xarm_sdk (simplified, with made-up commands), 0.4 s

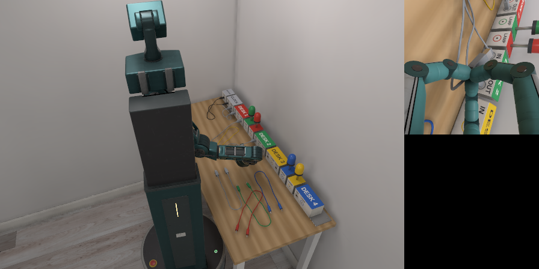R 150 -408 79, 81 -26 -52, 16 -76 63, 0, tips 0 -10 137, 5 3 135, -9 5 138. Base. Camera -987 -16 1287, 74 -11 -67, -18 -98 -4
arm.set_servo_cartesian([149.8, -407.9, 79.0, 129.8, -35.1, 46.8])
arm.set_gripper_position(2)
arm.move_thumb(0.0, -9.5, 137.1)
arm.move_index(5.0, 2.9, 134.6)
arm.move_middle(-8.8, 5.1, 137.5)
base.move(0.0, 0.0, 0.0)

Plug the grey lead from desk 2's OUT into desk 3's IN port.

arm.set_servo_cartesian([130.5, -424.7, 75.5, 139.1, -36.1, 14.7])
arm.set_gripper_position(39)
arm.move_thumb(0.0, 6.9, 123.4)
arm.move_index(-11.5, -6.6, 118.2)
arm.move_middle(12.1, -6.9, 116.8)
base.move(-0.2, 0.0, 0.0)
